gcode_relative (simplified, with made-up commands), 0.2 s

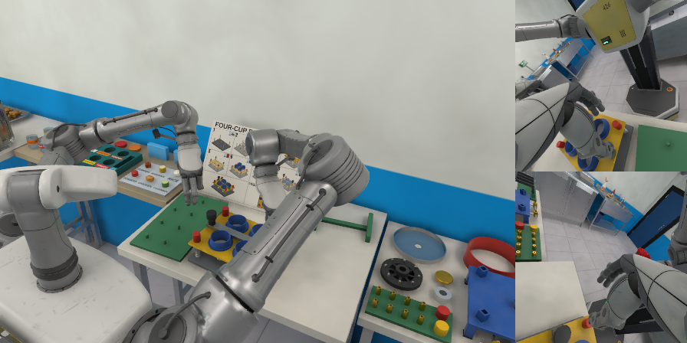R 550 -151 227, 1 0 -100, -66 -75 -1, 60, tips 12 13 134, 26 89 136, 7 89 135, -11 44 71. L 552 154 229, 1 0 -100, 67 75 0, 61, tips 12 -12 134, 25 -89 135, 7 -89 135, -11 -44 71. Base. Camera -171 -496 893, 74 42 -52, 51 -86 3

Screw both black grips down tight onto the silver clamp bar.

T1 G91 G1 X-8.1 Y-6.4 Z2.9 A0.1 B-0.1 C1.8 S60.5
T2 G91 G1 X-7.7 Y5.7 Z2.5 A-0.1 B0.3 C2.2 S60.7
